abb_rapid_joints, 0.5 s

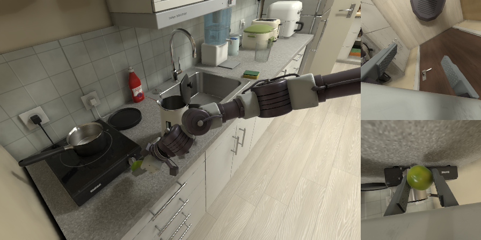R joints 61 31 -57 49 -29 -38 82, 797 -367 974, 70 -20 -69, 27 96 -1, 47. L joints 160 5 -102 104 -58 66 -158, 307 -38 1400, 0 0 -100, 0 100 0, 104. Torso joints 847. Camera 625 64 1495, 0 -79 -61, -99 7 -9
T_ROB_R: MoveAbsJ [60.5,30.7,-57.4,48.7,-28.5,-37.5,82.0], vmax, fine, tool0;
T_ROB_R: g_MoveTo 47.2;
T_ROB_L: MoveAbsJ [160.3,4.9,-102.0,104.0,-57.8,65.8,-158.1], vmax, fine, tool0;
T_ROB_L: g_MoveTo 104.0;
Set_torso [846.9];

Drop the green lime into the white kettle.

T_ROB_R: MoveAbsJ [77.1,29.7,-47.5,37.6,-62.6,-45.8,87.1], vmax, fine, tool0;
T_ROB_R: g_MoveTo 44.5;
T_ROB_L: MoveAbsJ [160.2,5.0,-101.8,104.3,-57.8,65.5,-157.8], vmax, fine, tool0;
Set_torso [848.1];
